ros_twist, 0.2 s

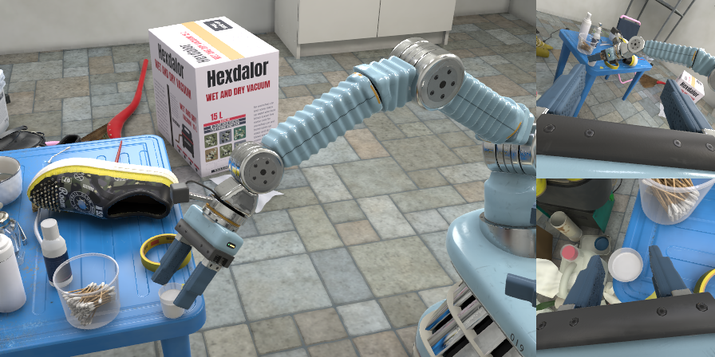R 774 -12 46, 65 28 -71, 39 -92 0, 56. L 403 273 267, 69 -72 -7, -67 -68 30, 94. Camera 823 735 707, -22 -82 -53, -97 25 0

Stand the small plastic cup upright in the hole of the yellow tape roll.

right_twist: {linear: {x: 0.012, y: 0.002, z: -0.013}, angular: {x: 0.00, y: 0.00, z: 0.00}}
right_gripper: {position: 0.056}
left_twist: {linear: {x: 0.000, y: 0.000, z: 0.000}, angular: {x: 0.00, y: 0.00, z: 0.00}}
left_gripper: {position: 0.094}
